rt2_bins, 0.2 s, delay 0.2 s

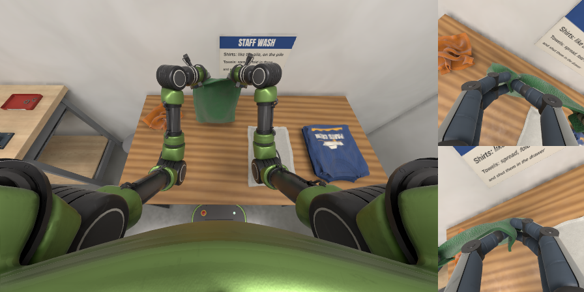R 678 -88 1187, 64 0 -77, -26 -94 -22, 0, tips 0 -6 142, 12 7 145, -12 7 144. L 677 87 1187, 64 0 -77, 31 -91 26, 0, tips 0 8 142, 12 -9 144, -12 -8 145. Base. Head 0 63. Camera 98 0 1663, 45 0 -89, 0 -100 0

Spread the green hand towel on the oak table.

0 111 128 114 128 140 128 255 128 128 128 128 128 128 128 128 128 111 128 114 126 141 128 254 128 128 128 128 128 128 128 128 128 128 128 128 128 128
